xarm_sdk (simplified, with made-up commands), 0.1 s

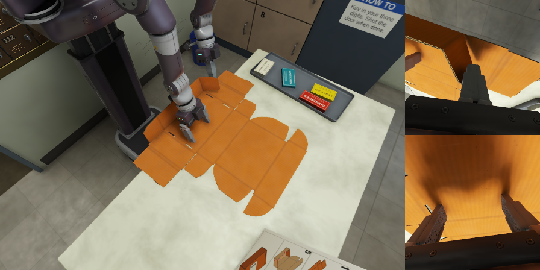R 474 -46 819, 34 3 -94, -9 100 0, 93. L 380 169 867, 42 -22 -88, 0 97 -24, 0. Base. Camera 758 -379 1519, -32 39 -86, 79 61 -1
right.set_servo_cartesian([473.9, -46.5, 818.8, -180.0, 20.2, -174.8])
right.set_gripper_position(845)
left.set_servo_cartesian([379.6, 169.4, 867.3, -164.9, 24.1, -174.0])
left.set_gripper_position(0)
base.move(0.0, 0.0, 0.0)

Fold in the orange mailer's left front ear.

right.set_servo_cartesian([472.9, -47.0, 810.4, -180.0, 20.0, -174.6])
right.set_gripper_position(850)
left.set_servo_cartesian([390.1, 136.4, 871.6, -164.8, 24.2, -174.0])
base.move(0.1, -0.2, 0.0)
